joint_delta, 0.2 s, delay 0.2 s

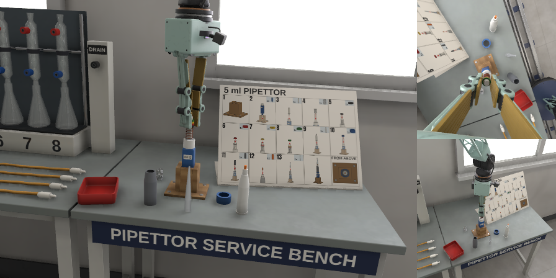R joints -36 44 98 0 38 -114, 685 469 206, 0 0 -100, -50 -86 0, 21. Torso joints 145. Base. Camera 834 -448 430, -10 95 -29, 99 12 5

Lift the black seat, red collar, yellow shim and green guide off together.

R500495500500505500492 B500500500
